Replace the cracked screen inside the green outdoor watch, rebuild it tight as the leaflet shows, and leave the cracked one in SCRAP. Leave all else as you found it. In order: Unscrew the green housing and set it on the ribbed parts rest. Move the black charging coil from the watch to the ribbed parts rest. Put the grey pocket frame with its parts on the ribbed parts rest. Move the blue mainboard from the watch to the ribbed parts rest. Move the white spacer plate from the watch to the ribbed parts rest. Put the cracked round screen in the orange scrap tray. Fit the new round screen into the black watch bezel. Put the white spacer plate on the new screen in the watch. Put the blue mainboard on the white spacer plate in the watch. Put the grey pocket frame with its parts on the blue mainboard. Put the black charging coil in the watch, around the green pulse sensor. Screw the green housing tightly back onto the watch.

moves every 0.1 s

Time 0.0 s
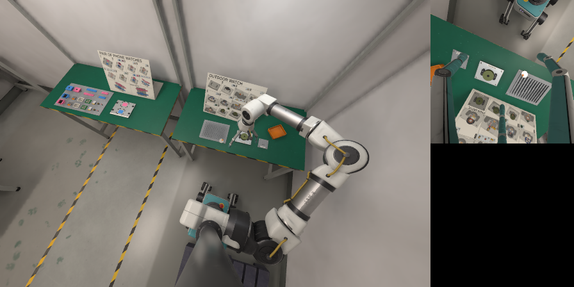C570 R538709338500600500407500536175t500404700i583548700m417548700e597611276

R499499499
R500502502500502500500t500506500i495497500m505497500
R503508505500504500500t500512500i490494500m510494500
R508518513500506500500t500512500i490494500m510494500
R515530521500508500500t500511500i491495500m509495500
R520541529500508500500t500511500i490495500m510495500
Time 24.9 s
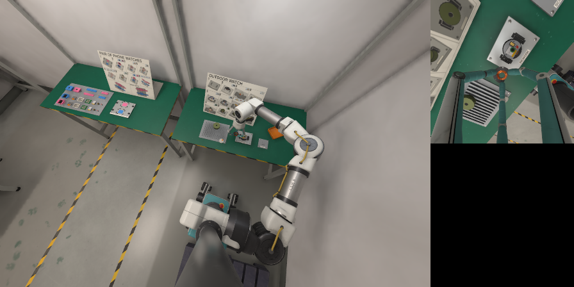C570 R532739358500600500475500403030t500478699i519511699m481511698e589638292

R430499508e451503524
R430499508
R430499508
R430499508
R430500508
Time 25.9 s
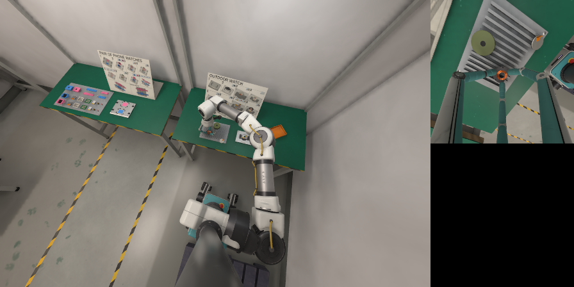C570 R485745364500600500474500403030t500478699i519511699m481511698e549647306

R495515500
Rt500502499i496497498m504498499
R500503499t500498500i501500499m499500500
Rt500495501i504502500m496502501
Ri505503501m495503501
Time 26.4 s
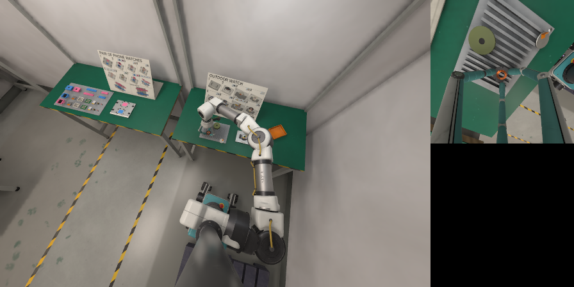C570 R485748364500600500475500403036t500475699i521512699m479512699e548649306

hold
R499499499
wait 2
R499492499
R501485499
R506478498
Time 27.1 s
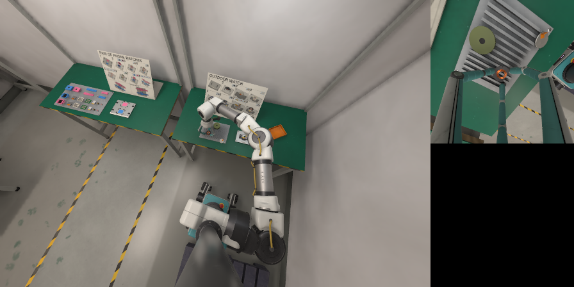C570 R484746364500600500475500403041t500473700i523514700m477513699e548648306

R516476497
R532480495
R548485493
R560491492e554487488
R567495491e555488486
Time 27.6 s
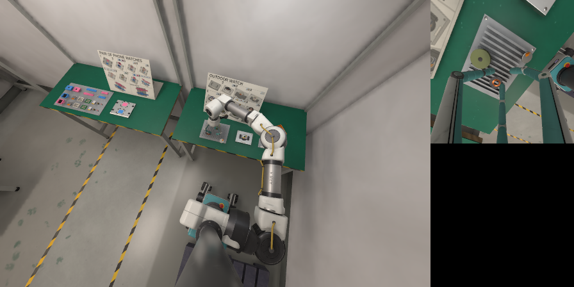C570 R498739362500600501475501403041t500473700i523514700m477513699e562641303

R570498490
R570499489499500500500
R570499490
R570499490
R569500490
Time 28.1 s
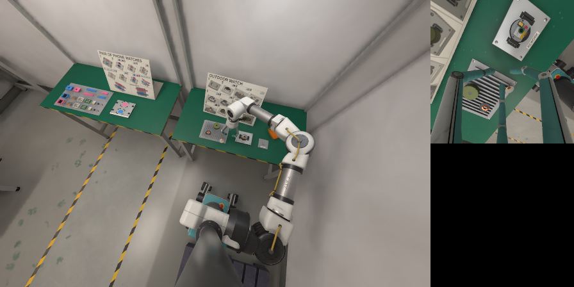C570 R527739358500600501475500403041t500473700i523514700m477513699e584638295

R567501490
R558504491
R547506493
R530510495
R516510498
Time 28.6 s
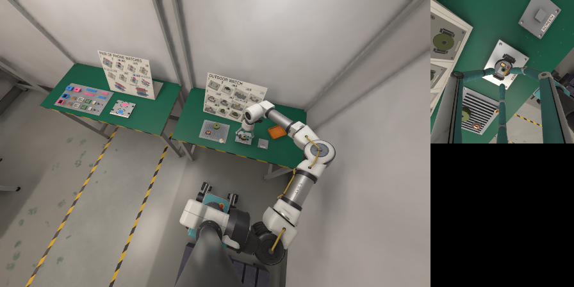C570 R550741355500600500474500403041t500473700i523514700m477513699e599639286

R505508499
hold
hold
hold
R498501499
R498504499
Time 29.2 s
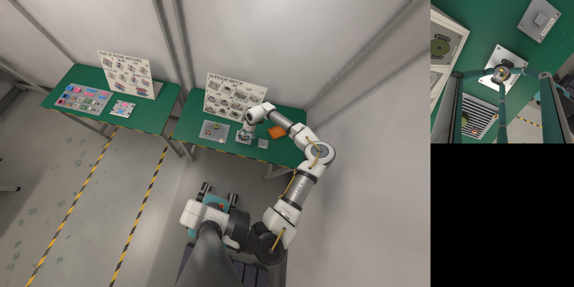C570 R552743355500600500475500403041t500473700i523514700m477513699e599640286

R498506499
R498506500
R498504500
hold
hold
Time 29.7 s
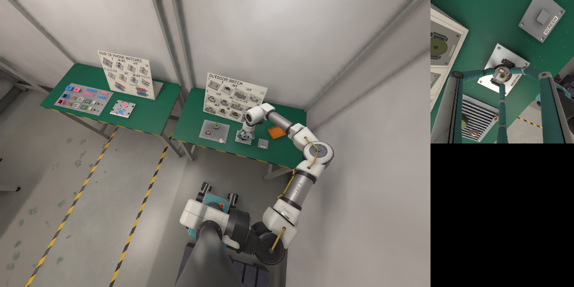C570 R551746355500600500474500403041t500473700i524514700m477513699e599642286

R499500499t500501500m502499500
Rm504498500
Ri499499500m501500500
Rt500506498i493496498m505497498
Rt500508498i490494497m508495498
Rt500508498m508495498
Rt500506499i492495498m508495498
Rt500506499i491495498m509495498
Rt500507498i490494497m510494497
Rt500508498i488493497m511494497
Rt500510497i487493496m513493496
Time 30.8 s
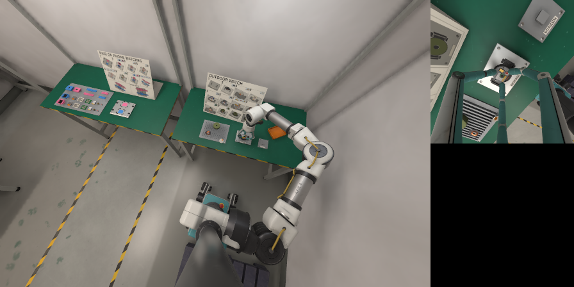C570 R551746356500600500475500403032t500478698i520511699m480511699e599642287

hold
R499500499i486492496m514492496
R499499499
R499498499
hold
R499497499
R499495499
R499492499e499495500
R499490500
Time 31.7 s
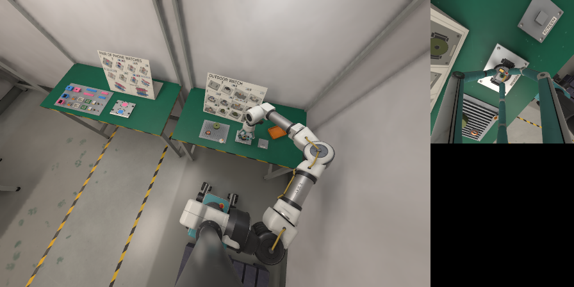C570 R551745355500600500475500403032t500478698i520511699m480511699e599641286

R498489500
R499491500
R499494499
hold
hold
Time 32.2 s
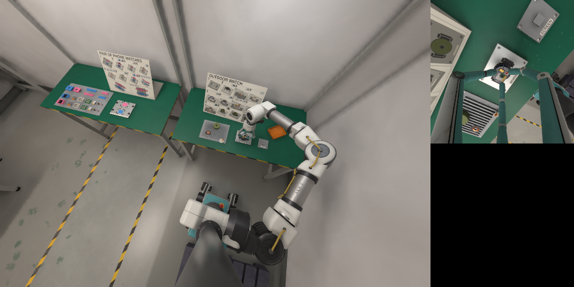C570 R551742355500600500475500403032t500478698i520512699m480511699e599639286

hold
R495495500
R490492501
R477490503500499500500
R465491505
R451493507
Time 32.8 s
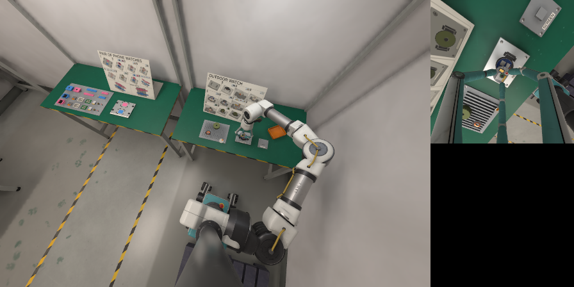C570 R546739356500600500475500403032t500478698i520512699m480511699e596638288

R442496508500499500500
R436498508
R435501508
R440506507501499500500
R448511507501499500500
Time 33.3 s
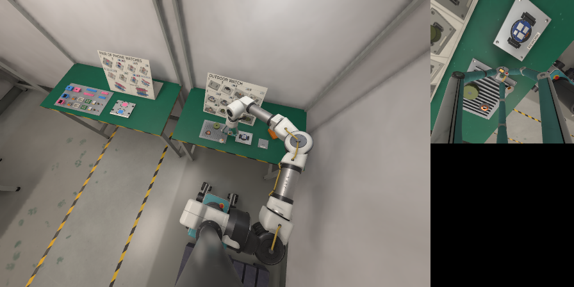C570 R521739360500600500476500403032t500478698i520512699m480511699e579639298

R464517505
R478520502
R490519500e490511505
R496514500m513492495
Rt500506499i491495497m509495497
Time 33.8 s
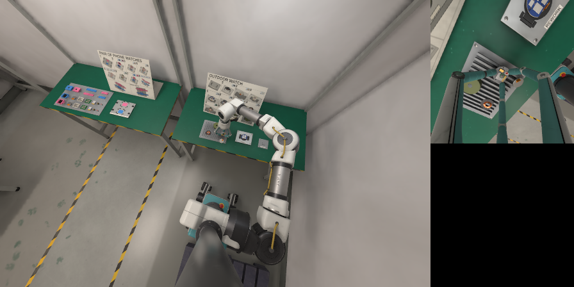C570 R512747361500600500477500403032t500478698i520512699m480511699e572644301

Rt500499500i499499499m501500499
Rt500494501i505502500m496503500
Rt500493501i506503501m495503501
Rt500494501m494503501
Ri502502501m497501501
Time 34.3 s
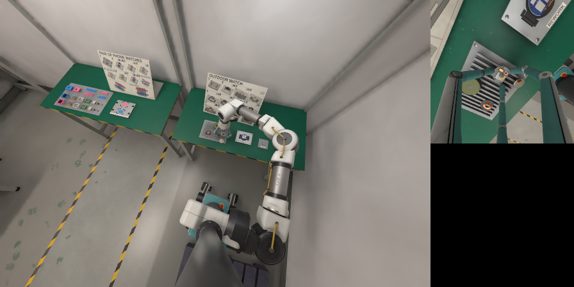C570 R512747361500600500477500403044t500471699i525514700m476514699e572644301

Rm499500500
R499499499
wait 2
R499494499
R501488499
R507480498
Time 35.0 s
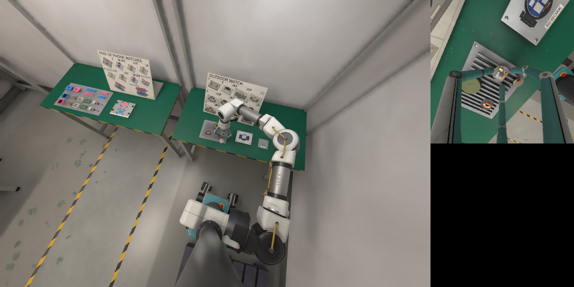C570 R512745361500600500477500403046t500471699i525515700m475514700e572643301

R516477497t500503500i498498500m502499500
R531479495t500504499i495497499m505497499
R545484493t500502500i498499500m502499500
R556491491499501500500
R561495490
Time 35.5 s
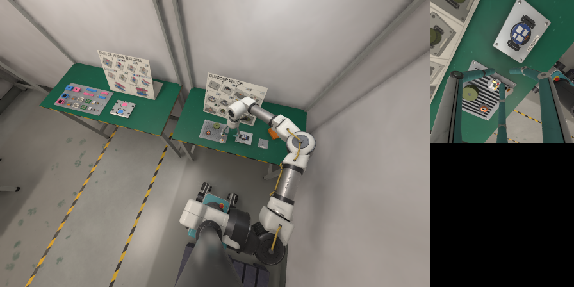C570 R528739359500600500476500403040t500473699i523513700m477513699e583638296

R561499490
R558501490500501500500
R549504491
R538507493500501499500e522503485
R523510496e511503492
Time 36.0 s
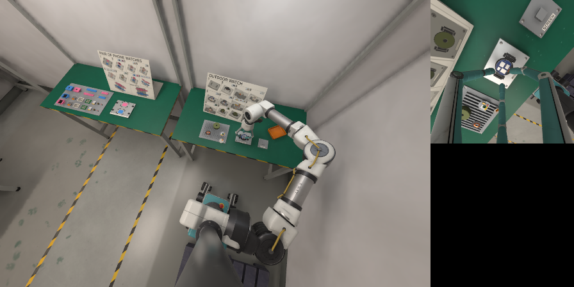C570 R549741355500600500475500403040t500473699i523513700m477513699e598639287

R511510498
hold
R500503499
hold
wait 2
R499503500
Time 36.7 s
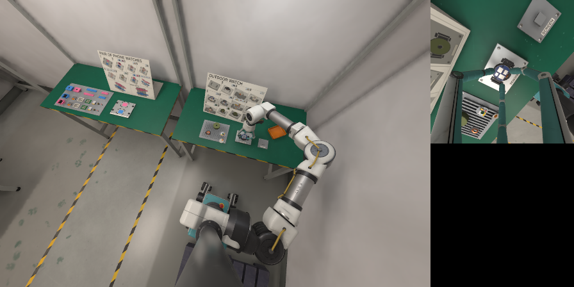C570 R551743355500600500475500403040t500473699i523513700m477513699e599639286

R499506500
R500509500
R499508500
R499505499
hold
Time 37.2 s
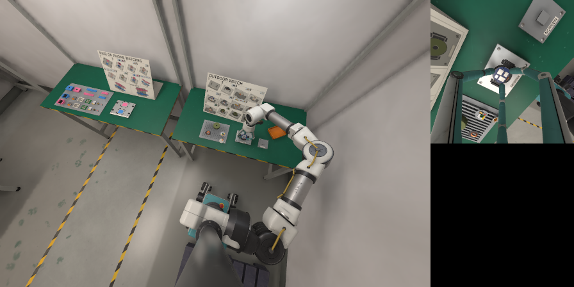C570 R552746356500600500475500403040t500473699i523513700m477513699e599641287

hold
Rt500503500i497498500m503499500
Rt500505500i495497500m504498500
Rt500505500m500501500
Rt500502499i496498499m504498499
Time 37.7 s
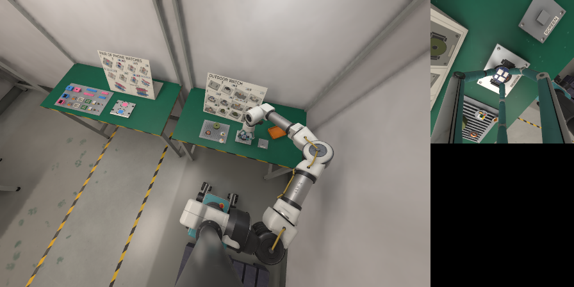C570 R552746356500600500475500403034t500478699i520511700m478512700e599641287

Rt500507498i490494497m511494497
Ri491494497
Rt500506499
hold
hold
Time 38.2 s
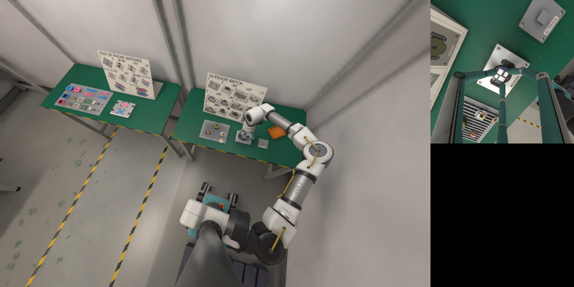C570 R552746356500600500475500403031t500479699i520510700m481512699e599641287

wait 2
R499499500
R499498500
R499497500
hold
R499495500
R499493499
R499491499
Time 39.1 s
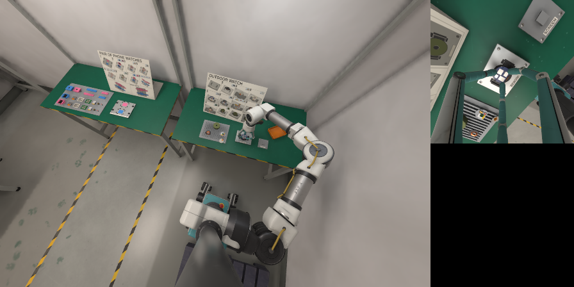C570 R552745355500600500475500403031t500479699i520510700m481512699e599641286

R499490499
R499490500
hold
hold
R499498499
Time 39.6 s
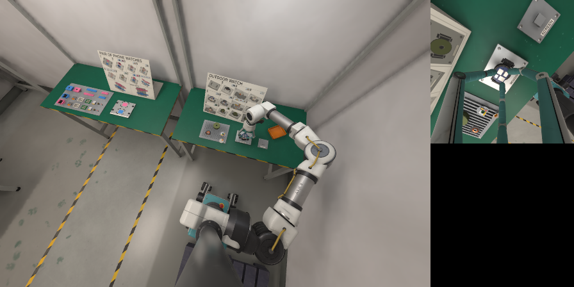C570 R552742355500600500475500403031t500479699i519510700m481511699e599639286

hold
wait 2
R495496501
R490492503
R478490509
R467491514
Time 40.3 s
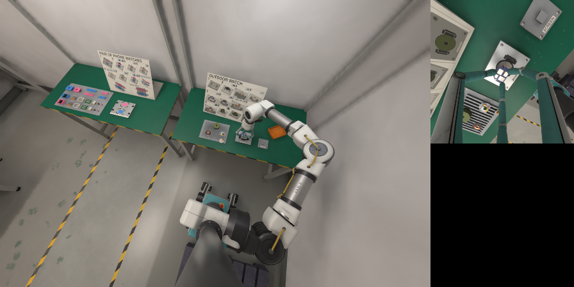C570 R548740357500600500475500403031t500479699i519510700m481511699e597639287

R454494519
R446497523
R441498525500499500500
R440500525
R444505523
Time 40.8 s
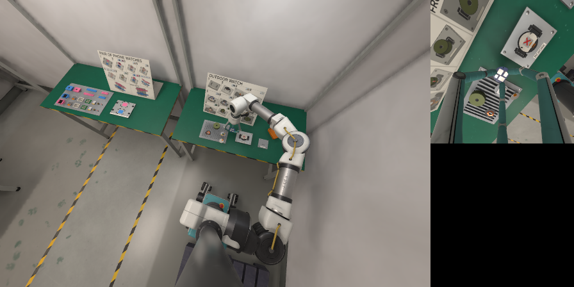C570 R526740367500600499476500403031t500479699i519510700m480511699e580642298

R451510520
R466516514
R479519508
R491518503
R496514501i491496497
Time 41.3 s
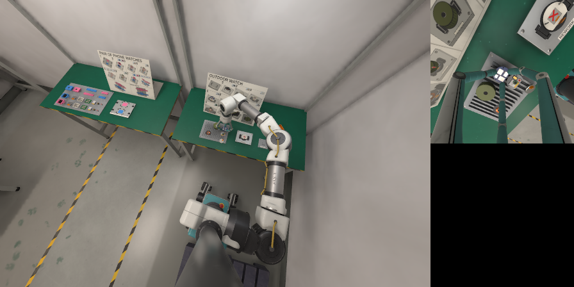C570 R515747372500600500476500403031t500479699i519510700m480511699e567648303

R499507500t500503499i494497498m506496498
R499503499t500498500i499501500m501499500
Rt500495500i503503500m497502500
Ri504503500m496503500
Rm496503500
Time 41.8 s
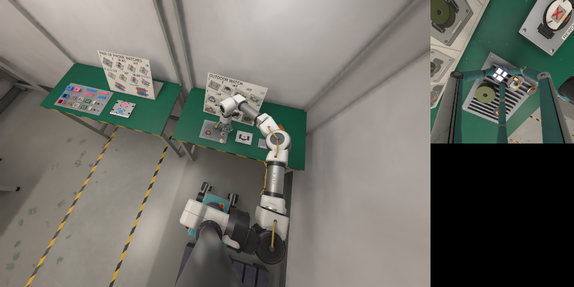C570 R515748372500600500476500403039t500474699i522513699m477513699e567650303

hold
hold
R499493499
R500487499
R506479496
R516476492e517482494
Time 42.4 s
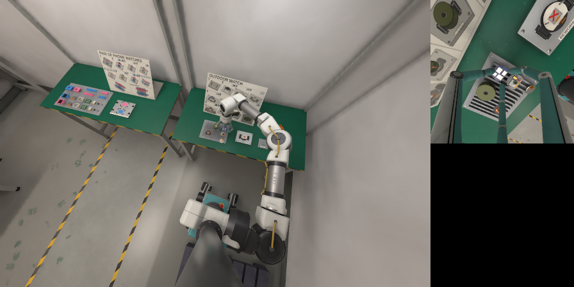C570 R516745371500600500476500403040t500474699i523513699m477514699e568648303

R530478486
R543484480
R552491476
R556495474
R556499473
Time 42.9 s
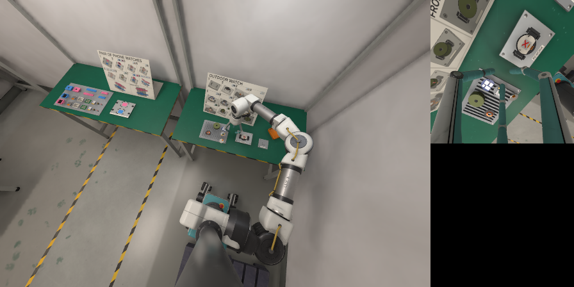C570 R533739364500600501476501403040t500474699i523513699m477514699e585640295

R554501474500501500500
R546504478
R535507483
R521509489
R510510494
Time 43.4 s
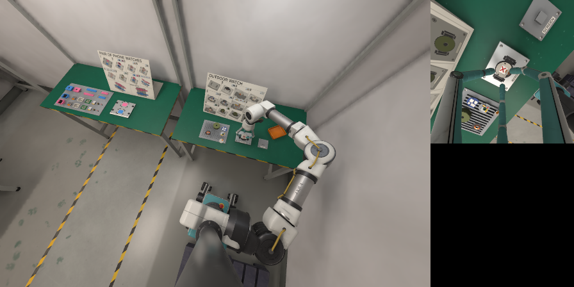C570 R550741356500600501475501403040t500474699i523513699m477514699e599639286

hold
R500503499
R499500500
hold
hold
R498503500
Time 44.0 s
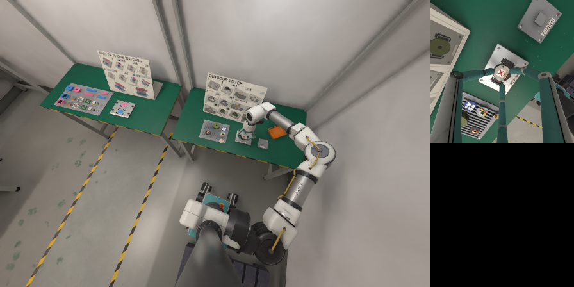C570 R551743355500600500475500403040t500474699i523513699m477514699e599640286

R498507499
R498509499e497505503
R499509499
hold
R499503499
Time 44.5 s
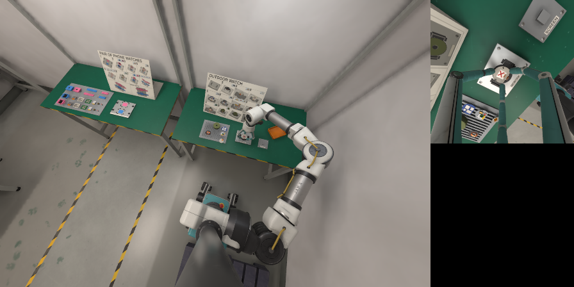C570 R552747356500600500475500403040t500474699i523513699m477514699e599642287

hold
Rt500502500m502499500
Rt500499500m504498500
hold
Rt500501500i497499500m502499500
Rt500507499i492496498m506496498
Ri491495498m508495498
Rt500507499i491495498
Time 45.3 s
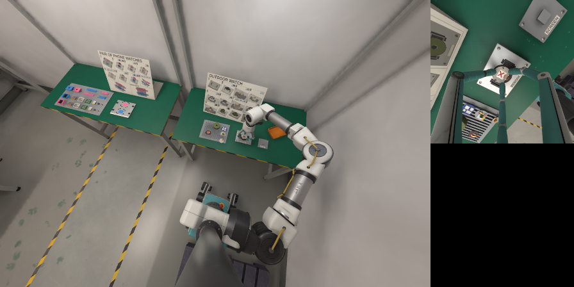C570 R552747356500600501475500403032t500478699i520512699m481511699e599642287

Rt500505499m507496498
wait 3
R499499500
R499498500
hold
R499497499
R499495499
R499493499
R499490499
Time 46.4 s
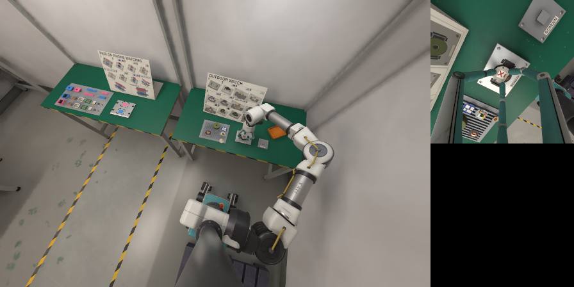C570 R551746356500600501475500403032t500478699i520512699m481512699e599641287

R499489500
R499488500
hold
hold
hold
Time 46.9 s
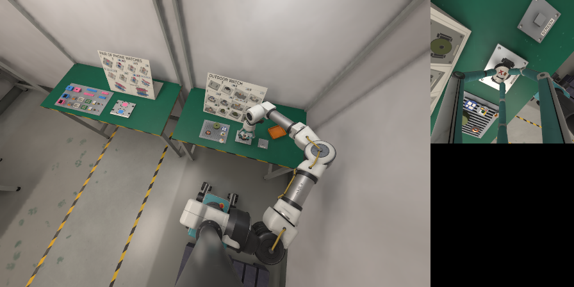C570 R551743356500600500475500403032t500478699i520512699m481512699e599640286

hold
R495495500
R488491500
R474490501
R461491503
R447494505
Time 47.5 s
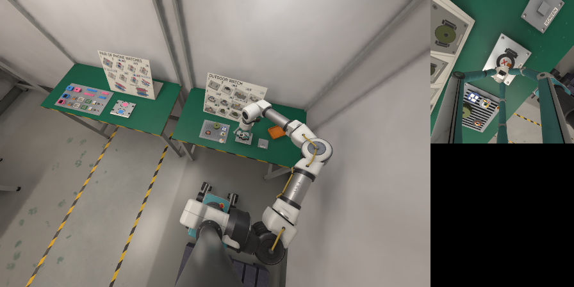C570 R543740357500600501475501403032t500478699i520512699m481512699e596638288

R439496506
R433498505
R431499505e453502524
R431499506
R432500506
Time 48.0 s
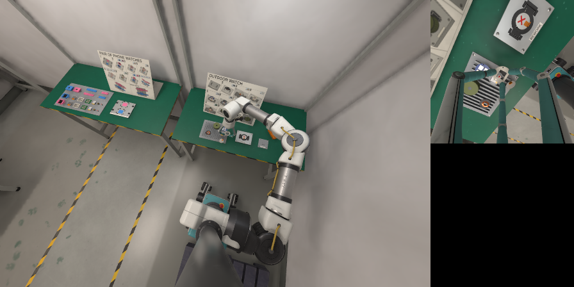C570 R516739359500600500475500403032t500478699i520512699m481512699e578638298

R437504505
R443510504
R459516503
R474521502
R488519501
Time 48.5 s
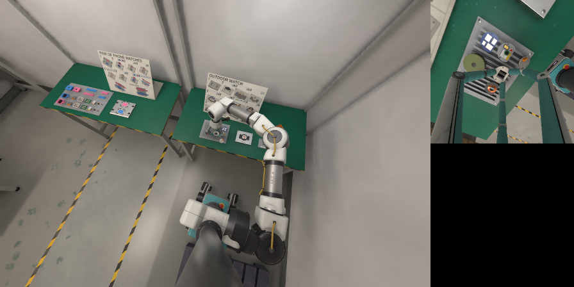C570 R498745361500600500475500403032t500478699i520512699m481512699e562643304

R495515500
R498508499t500502500i496497499m504497499
Rt500497500i501500500m498501500
R499500499500500500500t500494501i505503501m495503501
Rt500493501m494504501
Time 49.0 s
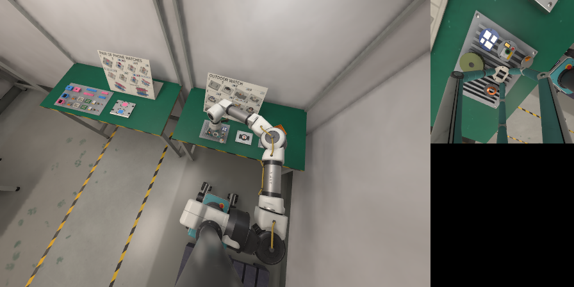C570 R498748361500600500475500403039t500473699i522513700m478513699e561646304

Rt500496501
Rt500499500i502501500m498501500
hold
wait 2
R499493499
R501486499500499500500t500503500i497498500m502498500
